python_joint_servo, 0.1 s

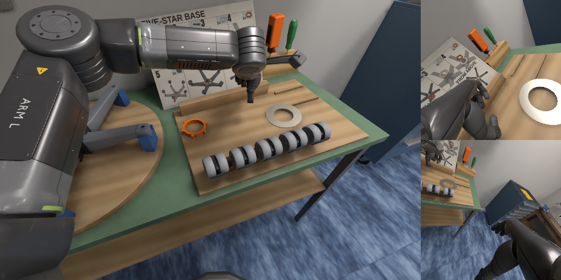R joints 127 88 -61 127 -79 105 -139, 328 -361 254, 0 0 -100, 100 0 0, 96, tips 15 -12 123, 21 106 124, 4 106 125, -13 107 122, -28 104 102. L joints 122 25 -113 87 66 -65 81, 658 109 88, 11 0 -99, -98 -18 -11, 23, tips 16 -20 107, 17 -74 107, 6 -43 74, -10 -40 66, -21 -39 59. Torso joints 171. Base. Head 22 39. Camera 163 30 428, 60 29 -75, 36 -93 -7
right.servo_j([2.217, 1.530, -1.059, 2.217, -1.378, 1.835, -2.431])
right.gripper.move(0.096)
right.move_thumb(0.015, -0.012, 0.123)
right.move_index(0.021, 0.106, 0.124)
right.move_middle(0.004, 0.106, 0.125)
right.move_ring(-0.013, 0.107, 0.122)
right.move_little(-0.028, 0.104, 0.102)
left.servo_j([2.123, 0.435, -1.964, 1.519, 1.160, -1.127, 1.422])
left.gripper.move(0.023)
left.move_thumb(0.016, -0.020, 0.107)
left.move_index(0.017, -0.074, 0.107)
left.move_middle(0.006, -0.043, 0.074)
left.move_ring(-0.010, -0.040, 0.066)
left.move_little(-0.021, -0.039, 0.059)
torso.move(0.171)
base.move(0.000, 0.000, 0.000)
head.move(0.380, 0.676)

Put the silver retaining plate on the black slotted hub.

right.servo_j([2.218, 1.530, -1.059, 2.217, -1.377, 1.835, -2.430])
left.servo_j([2.057, 0.238, -1.934, 1.293, 1.156, -1.152, 1.455])
left.gripper.move(0.024)
left.move_thumb(0.016, -0.020, 0.106)
left.move_middle(0.006, -0.044, 0.075)
left.move_ring(-0.010, -0.040, 0.067)
